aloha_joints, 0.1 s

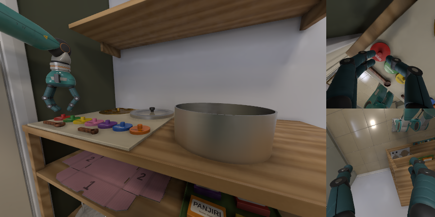R joints 128 128 -57 135 133 -111 -44, 247 -363 221, 0 1 -100, 0 100 1, 126, tips 0 -75 146, 12 74 147, -12 74 147. L joints 96 130 -88 93 -70 77 -49, 305 654 56, -4 4 -100, 84 -54 -6, 23, tips 0 20 145, 12 -19 146, -12 -20 146. Torso joints 360. Base. Head 34 9. Camera 169 52 121, 82 56 -15, 57 -83 0
[1.674, 2.268, -1.537, 1.621, -1.218, 1.351, -0.858, 0.18, 0.000, 0.020, 0.145, 0.012, -0.019, 0.146, -0.012, -0.020, 0.146, 2.235, 2.239, -0.992, 2.357, 2.330, -1.940, -0.773, 1.00, 0.000, -0.075, 0.146, 0.012, 0.074, 0.147, -0.012, 0.074, 0.147, 0.360, 0.000, 0.000, 0.000, 0.601, 0.150]

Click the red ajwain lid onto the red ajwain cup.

[1.657, 2.255, -1.572, 1.631, -1.219, 1.296, -0.852, 0.14, 0.000, 0.018, 0.145, 0.012, -0.015, 0.146, -0.012, -0.018, 0.146, 2.235, 2.239, -0.992, 2.357, 2.330, -1.940, -0.773, 1.00, 0.000, -0.075, 0.146, 0.012, 0.074, 0.147, -0.012, 0.074, 0.147, 0.360, 0.000, 0.000, 0.000, 0.600, 0.150]
